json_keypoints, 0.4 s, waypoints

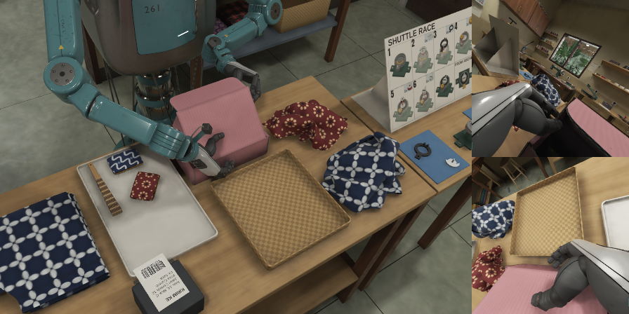R 537 -32 89, -43 84 -33, 63 1 -78, 66, tips 15 6 124, 21 87 125, 4 87 125. L 420 110 120, 82 -51 -25, -54 -84 -5, 4, tips 18 -34 126, 23 -55 127, 4 -52 124. Base. Camera 1192 -489 1012, -51 39 -76, 53 84 7
{"right": {"points": [588.7, -133.1, 128.9, 510.1, -32.9, 122.5, 564.0, -32.0, 55.2], "thumb": [15.2, 5.9, 124.2], "index": [21.3, 87.4, 125.2], "middle": [3.7, 86.9, 125.4]}, "left": {"points": [321.2, 171.0, 149.2, 413.7, 99.6, 119.2, 426.6, 119.9, 120.3], "thumb": [17.9, -34.2, 125.7], "index": [22.5, -54.6, 126.9], "middle": [4.2, -52.0, 124.3]}, "base": [0.0, 0.0, 0.000]}

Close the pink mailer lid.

{"right": {"points": [586.5, -135.7, 128.9, 509.6, -34.2, 122.5, 563.6, -34.2, 55.2], "thumb": [15.3, 6.0, 124.3], "index": [21.5, 87.8, 125.7], "middle": [3.8, 87.1, 125.4]}, "left": {"points": [308.3, 173.1, 147.9, 397.6, 97.0, 117.4, 416.2, 126.1, 119.0], "thumb": [16.9, -28.1, 124.8], "index": [22.6, -62.6, 125.9], "middle": [4.2, -59.7, 124.3]}, "base": [0.0, -0.1, 0.000]}
